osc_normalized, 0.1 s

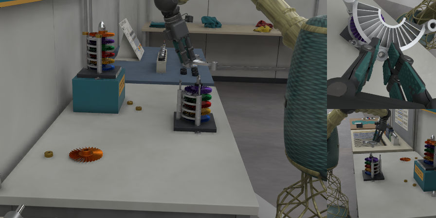R 559 -165 294, -34 -23 -91, -55 83 0, 18. Base. Camera 365 1388 579, 17 -94 -30, -98 -19 3

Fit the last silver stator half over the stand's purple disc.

[0.012, -0.126, 0.027, -0.001, 0.000, -0.164, 1.00, 0.000, 0.000, 0.000]
